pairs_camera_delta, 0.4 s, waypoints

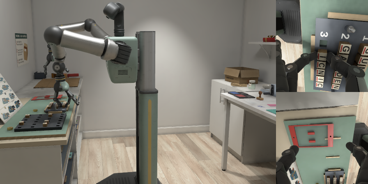R -630 -145 2121, 1 98 19, 99 -4 16, 100, tips 0 -59 145, 23 101 130, 0 58 147, -23 102 129. L -461 77 1755, 7 98 19, -99 10 -14, 13, tips 0 16 144, 23 -87 141, 0 -15 146, -23 -87 141. Base. Camera 454, 0 -98 -19

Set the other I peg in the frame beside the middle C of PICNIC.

R: position x=+0 y=+0 z=+0 grip=+1 thumb thumb_x=+0 thumb_y=+0 thumb_z=+0 index index_x=+0 index_y=+2 index_z=-1 middle middle_x=+0 middle_y=+0 middle_z=+0 ring ring_x=+0 ring_y=+0 ring_z=+0 | L: position x=+0 y=+0 z=+0 grip=+1 thumb thumb_x=+0 thumb_y=+1 thumb_z=+0 index index_x=+0 index_y=+0 index_z=+0 middle middle_x=+0 middle_y=-1 middle_z=+0 ring ring_x=+0 ring_y=+0 ring_z=+0 | base forward=+0 left=+0 turn_left=+0.0
